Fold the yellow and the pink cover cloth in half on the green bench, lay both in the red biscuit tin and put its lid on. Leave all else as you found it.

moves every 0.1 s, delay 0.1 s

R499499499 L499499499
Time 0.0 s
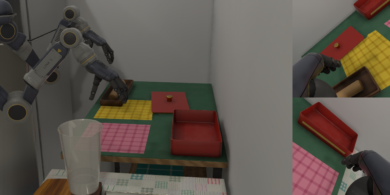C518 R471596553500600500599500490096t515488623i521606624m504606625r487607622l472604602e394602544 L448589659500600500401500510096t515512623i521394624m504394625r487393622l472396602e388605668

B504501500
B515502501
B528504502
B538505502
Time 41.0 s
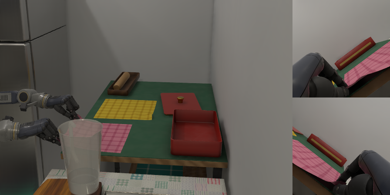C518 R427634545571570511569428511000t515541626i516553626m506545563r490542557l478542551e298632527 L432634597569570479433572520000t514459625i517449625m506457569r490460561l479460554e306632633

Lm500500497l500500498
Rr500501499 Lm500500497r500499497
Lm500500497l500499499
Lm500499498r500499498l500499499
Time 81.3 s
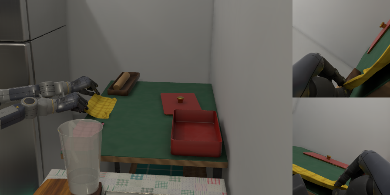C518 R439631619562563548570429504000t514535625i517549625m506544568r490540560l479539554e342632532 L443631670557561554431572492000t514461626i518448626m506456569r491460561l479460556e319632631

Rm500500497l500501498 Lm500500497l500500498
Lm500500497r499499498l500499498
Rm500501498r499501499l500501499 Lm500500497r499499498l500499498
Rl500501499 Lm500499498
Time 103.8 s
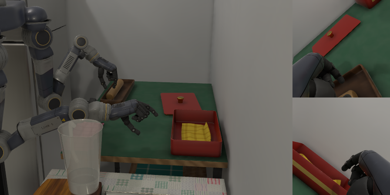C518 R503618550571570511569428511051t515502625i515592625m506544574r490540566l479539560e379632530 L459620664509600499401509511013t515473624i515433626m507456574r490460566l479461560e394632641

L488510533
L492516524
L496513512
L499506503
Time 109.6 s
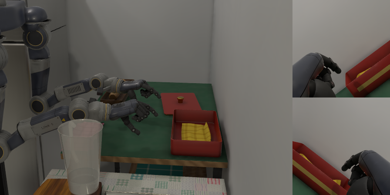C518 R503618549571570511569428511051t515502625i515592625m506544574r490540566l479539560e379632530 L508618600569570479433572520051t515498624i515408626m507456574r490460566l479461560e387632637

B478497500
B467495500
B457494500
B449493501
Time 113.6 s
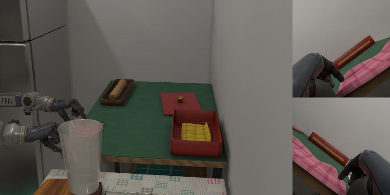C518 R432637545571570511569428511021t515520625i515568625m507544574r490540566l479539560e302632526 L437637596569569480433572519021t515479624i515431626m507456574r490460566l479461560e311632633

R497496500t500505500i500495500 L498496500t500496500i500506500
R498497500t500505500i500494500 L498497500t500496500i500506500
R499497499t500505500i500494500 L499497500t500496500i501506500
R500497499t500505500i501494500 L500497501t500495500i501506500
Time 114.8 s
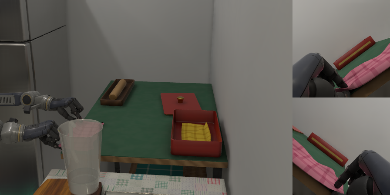C518 R431636545571570511569428511001t515530624i517549624m506544574r490540566l479539560e302632527 L436636596569570480433572519000t515465625i517450625m507456574r490460566l479461560e310632633

R499496500t501511497i502491496 L499496500t501493498i501505499m500500499r500500499l500500499
R499493500t501511497i502489496m500500497r500500497l501500497 L499493500t501490497i501509497m500500497r500500497l500500497
R499490500t501512497m500500497r500500497l501501498 L499490500t501490497
R500488500m500500497l501501498 L500488500t501490497m500500497r500500497l501500497
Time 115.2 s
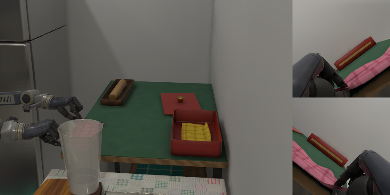C518 R431634545571570511569429511000t515534624i518548625m506544571r490540562l479539556e302632527 L436634596569570480433572519000t515464625i517450625m507456572r490460564l479461558e310632633

R500491500m500500497r500500497l500500498 L500491500t501488497i502509497m500500497r500500497l501499498
Rt501512497i502488495m500500497l500500498 Li502510496m500500497l501499498
Rm500500497r500501497l500500498 Lm500500497r500500497l500500498
Rm500500497l500501498 Lt501488496m500500497l500500498
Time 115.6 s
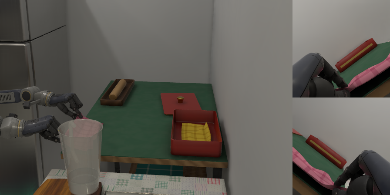C518 R431631545571570511569428511000t516535624i520548625m507544567r490540559l479540554e303632527 L436631596569570480433572519000t515463625i517450625m507456569r491460561l479460555e311632633

Rm500500497r500501498l500501498 Lt501488496m500500497r500500497l500500498
Rt500512497m500501498 Li502512495m500500497l500499498
Rr499501499l500501499 Lt501488496m500500497r499499498
R500499501m500501499r499501499 Li501513495l500499499
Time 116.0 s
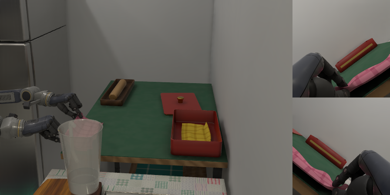C518 R431631545571570511569428511000t515535624i522547625m507544563r490541557l479541552e303632527 L436631596569570480433572519000t516462625i518449625m507456565r491460558l479460552e311632633

Rt501512496 Lm500499498l500499499
Rr500501499 Lt500487496r500499499
hold
Rr500501499 Lr500499499
Li502513495r500498499
hold
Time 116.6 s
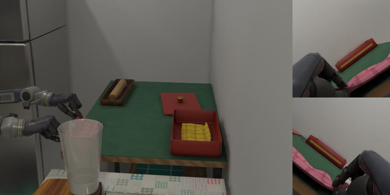C518 R432631545571570511569428511000t514536624i522547625m507545563r490543556l478542551e303632527 L436631596569570480433572519000t515463625i517450625m507455563r490458556l478458551e311632633

hold
Lt501485495
hold
hold
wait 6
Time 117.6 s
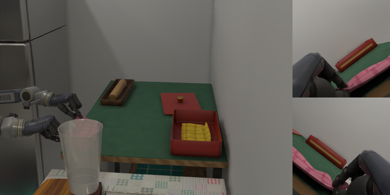C518 R432631545571570511569428511000t514536624i522547625m507545563r490543556l478542551e303632527 L436631596569570480433572519000t515463625i517450625m507455562r490457556l478458551e311632633

Li502513495
hold
hold
hold
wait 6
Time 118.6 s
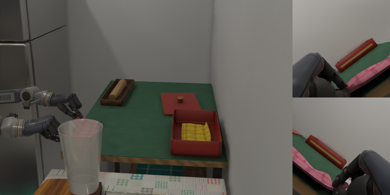C518 R432631545571570511569428511000t514536624i522547625m507545563r490543556l478542551e303632527 L436631596569570480433572519000t515463625i517450625m507455562r490457556l478458551e311632633

hold
hold
hold
hold
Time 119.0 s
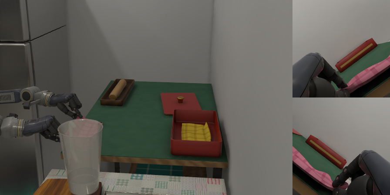C518 R432631545571570511569428511000t514536624i522547625m507545563r490543556l478542551e303632527 L436631596569570480433572519000t515463625i517450625m507455562r490457556l478458551e311632633

hold
hold
hold
hold
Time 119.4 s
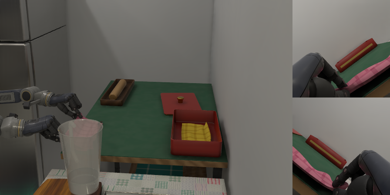C518 R432631545571570511569428511000t514536624i522547625m507545563r490543556l478542551e303632527 L436631596569570480433572519000t515463625i517450625m507455562r490457556l478458551e311632633

hold
hold
hold
hold
hold
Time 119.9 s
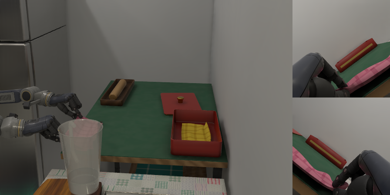C518 R432631545571570511569428511000t514536624i522547625m507545563r490543556l478542551e303632527 L436631596569570480433572519000t515463625i517450625m507455562r490457556l478458551e311632633

hold
R500483502500501503500 L500483500501499503500
R501467505499502506500 L500466500502498506500
R503460507499504507500 L500460502502497507500
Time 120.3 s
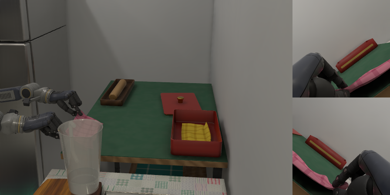C518 R432626546569572510571431511000t514536624i522547625m507545563r490543556l478542551e304632527 L436626596567572481431570520000t515463625i517450625m507455562r490457556l478458551e313632633

R505461508499504508500 L500462504502497508500
R507462512499504508500 L502463509502497508500
R510464517499504508500 L503463514502497508500
R513466521500504509500 L503465520502497509500
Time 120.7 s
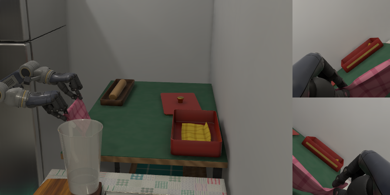C518 R434610550560580505579440507000t514536624i522547625m507545563r490543556l478542551e319631528 L437610599559580486422561518000t515462625i517450625m507455562r490457556l478458551e325631633

R514469522500503508500 L502469522502498508500
R509480514499502505500 L501481515502499505500
hold
hold
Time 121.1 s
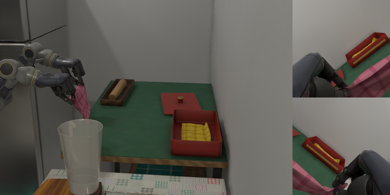C518 R439600557552585502585448504000t514536624i522547625m507545563r490543556l478542551e337624533 L438600607551585489417552517000t515462625i517450625m507455562r490457556l478458551e340627635

R498499499
hold
hold
hold
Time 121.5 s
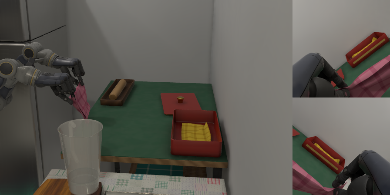C518 R439600557552585502585448504000t513537624i522547625m507545563r490543556l478542551e338623533 L438600607551585490417552517000t515462625i517450625m507455562r490457556l478458551e340627635

hold
hold
hold
hold
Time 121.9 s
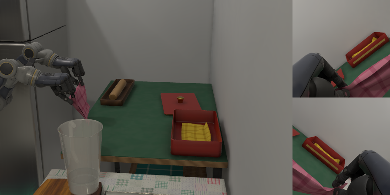C518 R439600557552585502585448504000t513537624i522547625m507545563r490543556l478542551e338623533 L438600607551585490417552517000t515462625i517449625m507455562r490457556l478458551e340627635

hold
hold
hold
hold
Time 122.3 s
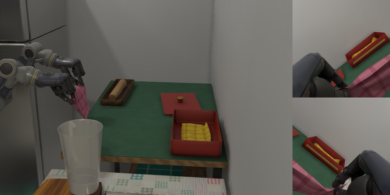C518 R439600557552585502585448504000t513537624i522547625m507545563r490543556l478542551e338623533 L438600607551585490417552517000t515462625i517449625m507455562r490457556l478458551e340627635

hold
hold
hold
hold
